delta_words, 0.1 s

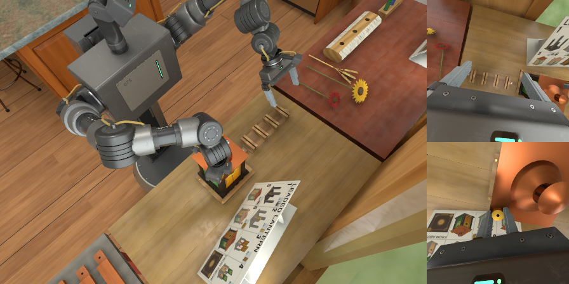R -56 943 360, 0 100 0, 34 0 94, 24. L 180 798 603, 35 88 -31, -71 3 -71, 110. Base. Camera 1142, -7 88 46, 100 8 0

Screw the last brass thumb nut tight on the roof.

R down 1 cw 14 open 15 L right 0 B500500500
